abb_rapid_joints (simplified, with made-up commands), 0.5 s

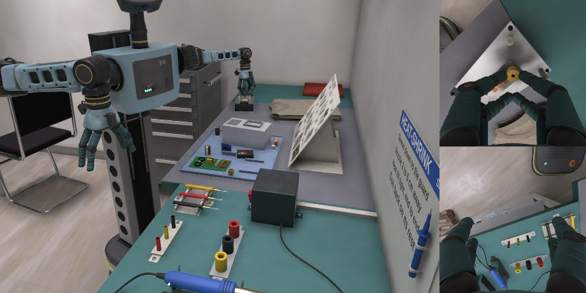R joints 13 101 -2 111 -76 97 111, 378 -424 220, 0 0 -100, 0 100 0, 112, tips 19 -66 131, 19 66 131, -19 66 131, -19 -66 131. L joints 107 132 -98 73 -94 88 17, 78 724 70, 13 -4 -99, 25 97 0, 14, tips 19 16 130, 19 -15 131, -19 -6 128, -19 6 128. Torso joints 655. Base. Camera 1098 -873 602, -55 72 -42, 80 60 -2
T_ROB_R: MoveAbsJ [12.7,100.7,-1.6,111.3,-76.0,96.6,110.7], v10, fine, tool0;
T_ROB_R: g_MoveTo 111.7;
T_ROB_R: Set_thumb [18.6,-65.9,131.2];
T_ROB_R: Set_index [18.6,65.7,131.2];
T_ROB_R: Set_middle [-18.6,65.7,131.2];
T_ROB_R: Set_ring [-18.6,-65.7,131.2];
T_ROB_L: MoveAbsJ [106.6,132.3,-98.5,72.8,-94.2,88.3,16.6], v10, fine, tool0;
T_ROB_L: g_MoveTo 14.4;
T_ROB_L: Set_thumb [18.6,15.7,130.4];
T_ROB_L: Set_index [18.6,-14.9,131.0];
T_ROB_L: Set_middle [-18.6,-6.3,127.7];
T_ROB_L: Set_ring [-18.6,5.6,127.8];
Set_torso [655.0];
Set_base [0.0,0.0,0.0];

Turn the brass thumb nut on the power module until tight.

T_ROB_R: MoveAbsJ [12.5,100.7,-1.3,111.2,-75.9,96.7,110.7], v10, fine, tool0;
T_ROB_L: MoveAbsJ [106.3,131.6,-98.5,71.9,-93.6,90.2,1.6], v10, fine, tool0;
T_ROB_L: g_MoveTo 0.5;
T_ROB_L: Set_thumb [18.7,9.4,128.6];
T_ROB_L: Set_index [18.6,-3.4,126.5];
T_ROB_L: Set_middle [-18.6,-4.1,126.7];
T_ROB_L: Set_ring [-18.6,3.1,126.8];
